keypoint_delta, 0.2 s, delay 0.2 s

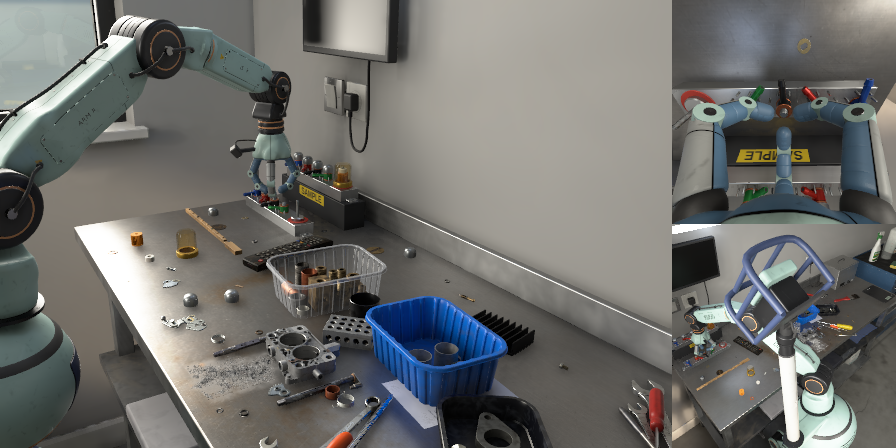R -145 431 1418, 1 100 1, -2 -1 100, 24, tips 0 -21 132, 17 10 133, -17 10 133. Base. Camera 488, 0 34 94, 100 -1 0

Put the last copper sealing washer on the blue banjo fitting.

R446454459499500493502500507t500497500i503502500m497502500
